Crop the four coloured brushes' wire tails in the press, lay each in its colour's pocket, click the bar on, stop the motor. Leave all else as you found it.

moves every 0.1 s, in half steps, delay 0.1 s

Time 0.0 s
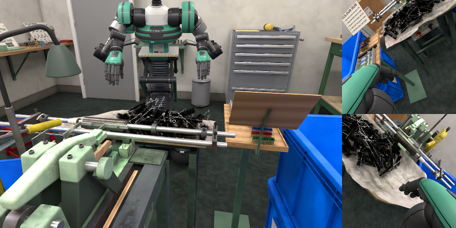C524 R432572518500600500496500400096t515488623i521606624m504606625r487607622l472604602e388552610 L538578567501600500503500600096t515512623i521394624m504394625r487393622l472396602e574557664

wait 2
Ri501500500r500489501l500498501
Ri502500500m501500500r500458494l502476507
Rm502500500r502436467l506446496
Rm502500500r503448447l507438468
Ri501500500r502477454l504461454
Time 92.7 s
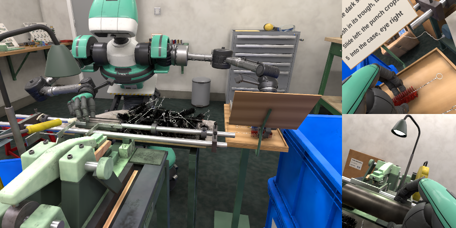C524 R425585425531571436485437423042t515520624i524573625m507579625r490541561l479540555e336581508 L579596425500600500513500599020t515471624i524437625m506436625r490460564l479461558e560549528

L498480499t501489497i499506499r500500497l501500497
L498458499501500498500
L488442500r500500497
L476436502r500500497l500500498
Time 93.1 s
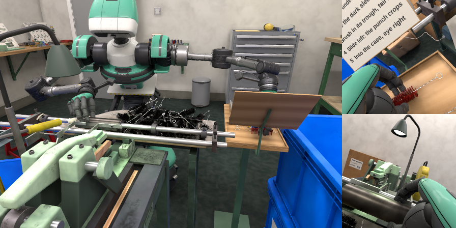C524 R425585425531571436485437423042t515520624i524573625m507579625r490541561l479540555e336581508 L578590425500600500513500599019t515471624i524437625m506436625r490460561l480461554e560548528

L454430507500502500500
L430430512500504500500
L418430516500506500500r500499498l500499499
L416432515502506501500
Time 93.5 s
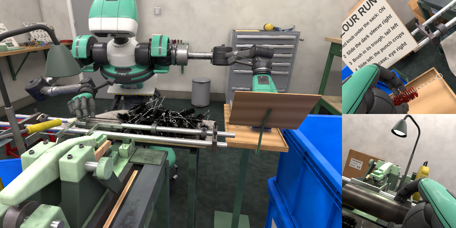C524 R425585425531571436485437423042t515520624i524573625m507579625r490541561l479540555e336581508 L567575427501600500515500599019t515471624i524437626m506436625r490460558l479461553e560545532

L415434514502506501500
L411440510501506498500t502489497r499499499l500499499
L402458497499504495500
L394478486500502493500
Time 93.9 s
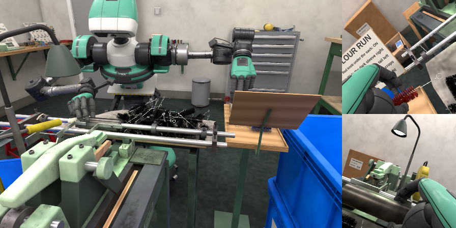C524 R425585425531571436485437423042t515520624i524573625m507579625r490541561l479540555e336581508 L548562429502600499519500598019t515471624i524437626m506436625r490459557l479459552e560545530

L392492478499500490500r500498499l500499499e486512450
L390496474499500490500
L390498474497500489500
L390502474497500489500
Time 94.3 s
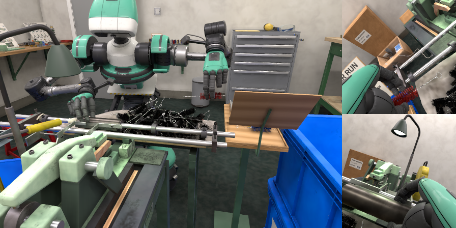C524 R425585425531571436485437423042t515520624i524573625m507579625r490541561l479540555e336581508 L525560425509600499519500598019t516471624i524437626m506436625r490457556l478458551e556548517

L392500475497502489500
L392498475497502489500
L390498474497500489500e446502426
L390498474497500489500e439496426
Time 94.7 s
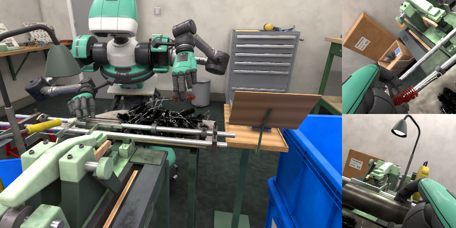C524 R425586425531571436485437423042t515520624i524573625m507579625r490541561l479540555e336581508 L502560419517598497519500598019t516471624i524437626m506436625r490457556l478458550e545550501

L392500475497500489500e431494429
L392502475497500489500e424494432
L392498475497500489500e419490437
L391500472497500489500e413488443
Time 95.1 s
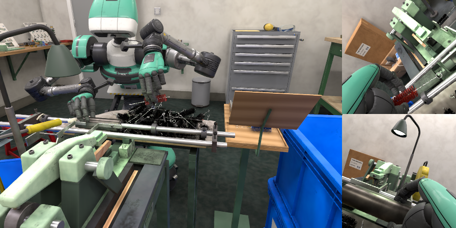C524 R425585425531571436485437423042t515520624i524573625m507579625r490541561l479540555e336581508 L482560414524597496519500598019t516471624i524437626m506436625r490457556l478458550e534549489

L396504464497500489500
L403512452496502491500
L411516438496502491500
L416522429496500491500
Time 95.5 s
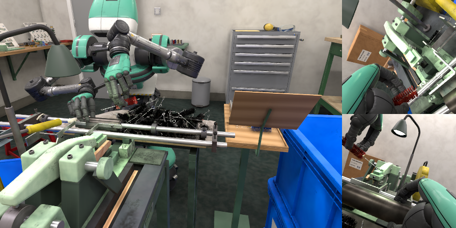C524 R425585425531571436485437423042t515520624i524573625m507579625r490541561l479540555e336581508 L461560406531595495519499598019t516471624i524437626m506436625r490457556l478458550e514546478

L421524425496500491500
L423524426496502491500
L437518437
L455514455496500495500
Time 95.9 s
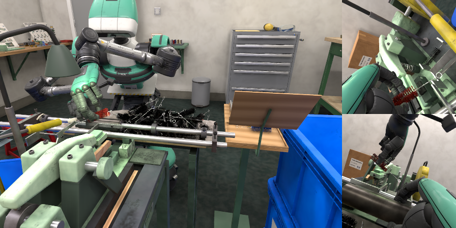C524 R425585425531571436485437423042t515520624i524573625m507579625r490541561l479540555e336581508 L442565389539592494519499598019t516471624i524437626m506436625r490457556l478458550e484542473

L479508473
hold
hold
hold
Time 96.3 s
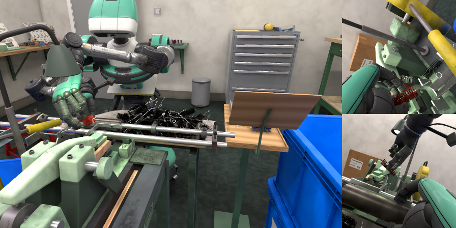C524 R425585425531571436485437423042t515520624i524573625m507579625r490541561l479540555e336581508 L438567385540591493519500598019t516471624i524437626m506436625r490457556l478458550e478541474

hold
hold
L501502498
L499504497
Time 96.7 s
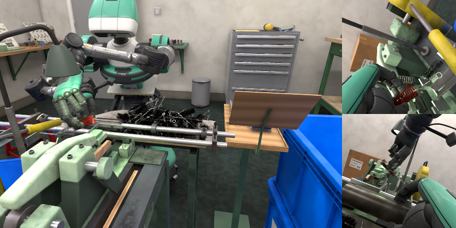C524 R425585425531571436485437423042t515520624i524573625m507579625r490541561l479540555e336581508 L438567385540591492519500598019t516471624i524437626m506436625r490457556l478458550e478541474

hold
hold
hold
hold
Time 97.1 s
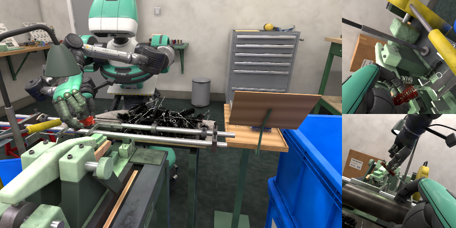C524 R425585425531571436485437423042t515520624i524573625m507579625r490541561l479540555e336581508 L438567384540591492519500598019t516471624i524437626m506436625r490457556l478458550e478541474

hold
hold
hold
hold
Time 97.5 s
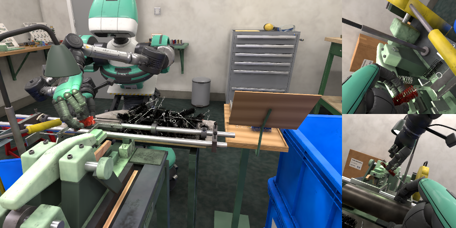C524 R425585425531571436485437423042t515520624i524573625m507579625r490541561l479540555e336581508 L438567384540591492519500598019t516471624i524437626m506437625r490457556l478458550e478541474

hold
hold
hold
L487512502500500504500
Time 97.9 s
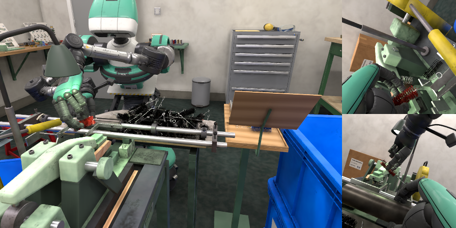C524 R425585425531571436485437423042t515520624i524573625m507579625r490541561l479540555e336581508 L438567384540591492519500598019t516471624i524437626m506436625r490457556l478458550e478541474

L472524504502498508500
L461534507503498514500
L458536508503498518500
L472538504505498524500
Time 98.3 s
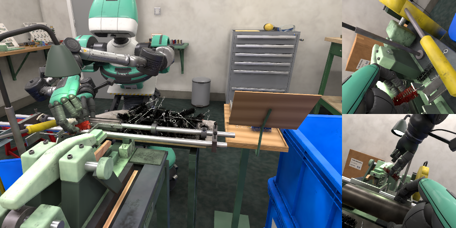C524 R425585425531571436485437423042t515520624i524573625m507579625r490541561l479540555e336581508 L431572386533594494518500598019t516471624i524437626m506436625r490457556l478458550e476545474

L487536502506500529500e529524494
L498534499507500532500e543524495
L503530499506500529500
L503528499505500524500
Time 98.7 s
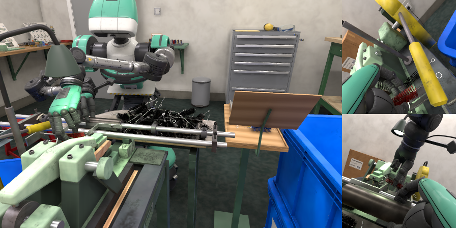C524 R425585425531571436485437423042t515520624i524573625m507579625r490541561l479540555e336581508 L428579386516599497517500598019t516471624i524437626m506437625r490457556l478458550e481548474

L503524499503500518500
L503522499503500514500
L503522499502500508500
L501514498501500505500
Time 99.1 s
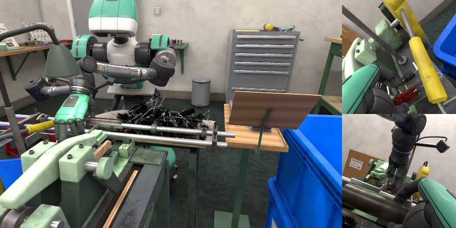C524 R425585425531571436485437423042t515520624i524573625m507579625r490541561l479540555e336581508 L428585386502600500517500599019t516471624i524437626m506437625r490457556l478458550e486554474

hold
hold
hold
hold
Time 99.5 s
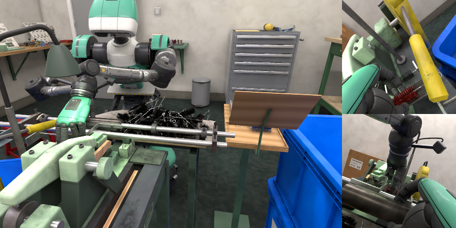C524 R425585425531571436485437423042t515520624i524573625m507579625r490541561l479540555e336581508 L428586386499600500517500599019t516471624i524437626m506436625r490457556l478458550e487555474

Lt500490498i499507498
Lt500491498m500504499
Lt500496499i500503499m500502499
Lt501500500i500499500m500499500
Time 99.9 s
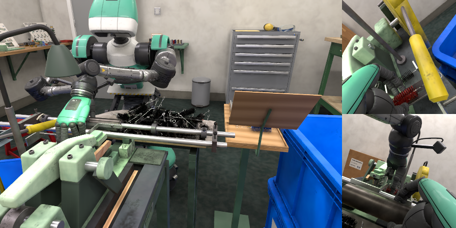C524 R425585425531571436485437423042t515520624i524573625m507579625r490541561l479540555e336581508 L428586386499600500517500599019t515471624i524437626m506437625r490457556l478458550e487555474

Lt500501500
Lt500501500i500498500m500498500
Lt500502499i500497500m500497500
Lt500502499i500496500m500496500
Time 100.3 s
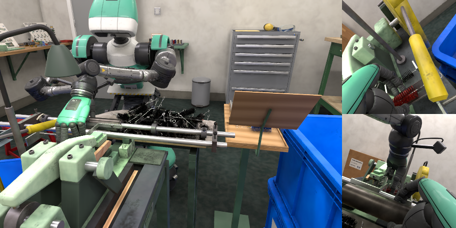C524 R425585425531571436485437423042t515520624i524573625m507579625r490541561l479540555e336581508 L428586386499600500517500599022t516473624i524436626m506436625r490457556l478458550e487555474

Lt500502500i500496500m500495501
Lt500501500i500497500m500495501
Li500499500m500495501
Lt500499500m500494502
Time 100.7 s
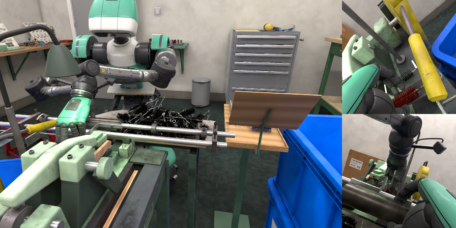C524 R425585425531571436485437423042t515520624i524573625m507579625r490541561l479540555e336581508 L428586386499600500517500599028t516475624i524431625m506434624r490457556l478458550e487555474

L502494501i500501500
L503480502500502500500m501494502
L506464506i500499500m500498501r500501502l500501501
L508452510501502498500t500501500i500499500m500502500r500502504l500501503
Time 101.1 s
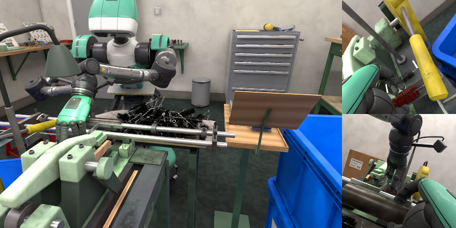C524 R425585425531571436485437423042t515520624i524573625m507579625r490541561l479540555e336581508 L429583387500600500518500598029t516474624i524432625m507429626r490457556l478458550e488554474

R508506495 L508454510501502498500r500503505l501502506
R521506492 L506462506t499501500r500501506l500500504
R528506491 L502480504500502500500l500500502
R524506491 Lr500500504l500500502
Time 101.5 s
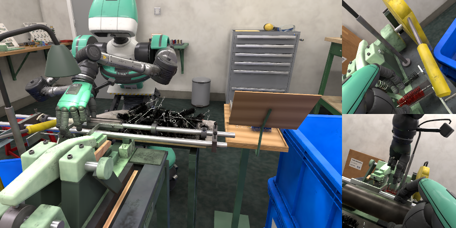C524 R427585424531571436485438423042t515519624i524573625m507579624r490541561l479540555e338581507 L430575389500600500519500598029t516475624i524431625m506431626r490460561l478460555e489551473

R518506492 Lr500500502
R516506493 L501500498r500500502
R516506493 Lr500500502l500500502
R516506493
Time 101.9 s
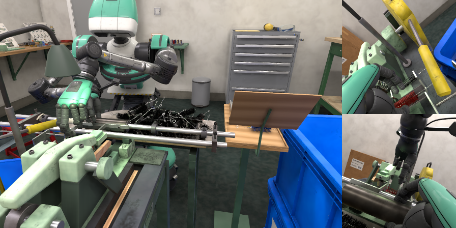C524 R432585424531571436485438423042t515519624i524573625m507579624r490541561l479540555e343583505 L430574389500600500520500598029t515475624i524431625m506431626r490459565l478460557e490550473

R516506493
R515506495 Ll501500501
R510506494
Ll501501501
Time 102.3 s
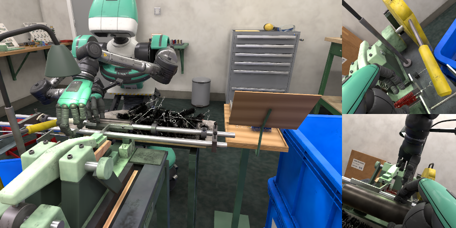C524 R435585423531571436485438423042t515520624i524573625m507579624r490541561l479540555e345583503 L430574389500600500520500598029t515475624i524431625m506431626r490459566l478460559e490550473

R502506497
hold
hold
hold
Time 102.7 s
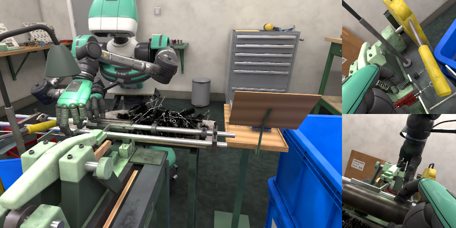C524 R435585423531571436484438423042t515519624i523573625m506579624r490541561l479540555e345583503 L430574389500600500520500598029t515475624i524431625m506431626r490460566l479461560e489550473

hold
hold
R492506498e491492499
R478506501
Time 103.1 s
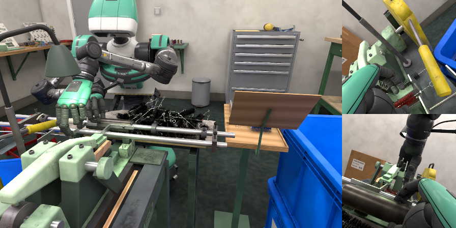C524 R435585423531571436484438423042t515519624i523573625m506579624r490541561l479540555e346583503 L430574389500600500520500598029t515475624i524431625m506431626r490460566l479461560e490550473

R466506503
R459506506
R460506504
R463506504
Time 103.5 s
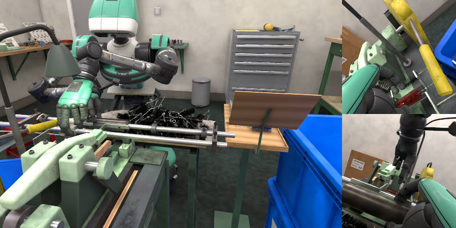C524 R430586424531571436485438423042t516520624i524573625m507579625r490541561l479540555e340582506 L431574389500600500519500598029t515475624i524431625m506431626r490460566l479461560e490551473

R473506502
hold
hold
hold
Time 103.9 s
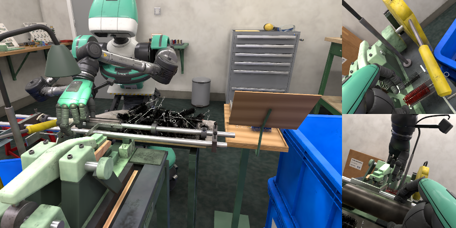C524 R425586425531571436485437423042t516520624i524573625m507579625r490541561l479540555e336582509 L430574389500600500520500598029t515475624i524431625m506431626r490460566l479461560e490551473

hold
hold
hold
L490520494i500501500m500501500
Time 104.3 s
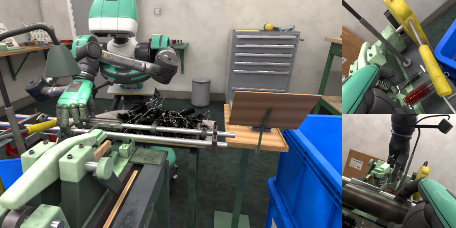C524 R425586425531571436485437423042t516520624i524573625m507579625r490541561l479540555e336582509 L430574389500600500520500598029t515475624i524431625m506431626r490460566l479461560e490551473

L479538488t500498500i500502500m500502499r500500499l500500499
L478546487t501494499i499504499m500504498r500500497l500500498
L485544491t500500501i499500500m500500499r500501500l500499500
L491540495i500499500m500499501r500500501l500500501
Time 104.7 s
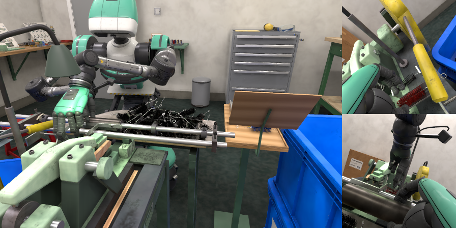C524 R425586425531571436485437423042t516520624i524573625m507579625r490541561l479540555e336582509 L427581387500600500520500598024t515472624i524433625m506434624r490460565l479461559e485553474

L497534498m500498501
L500520500t500501500
hold
L500502500
